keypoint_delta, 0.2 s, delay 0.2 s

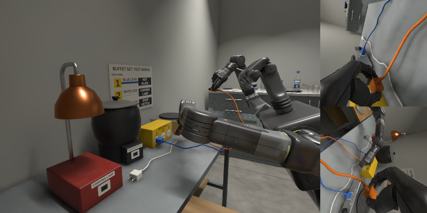R 351 85 1122, -42 84 35, -64 0 -77, 24, tips 15 26 124, 23 64 125, 7 65 125, -10 43 56, -22 41 51. L 102 319 969, -48 82 33, -56 0 -83, 30, tips 15 -25 124, 24 -69 126, 7 -70 125, -10 -42 56, -22 -42 51. Base. Camera 379, 0 17 98, 100 2 0

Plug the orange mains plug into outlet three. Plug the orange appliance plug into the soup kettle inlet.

R500500500490501489509501512t505536485i497478491m499483493r500500500l500500500 L485511510508500512491500488t504463484i497521494m499518492r500500500l501501501 B500500500
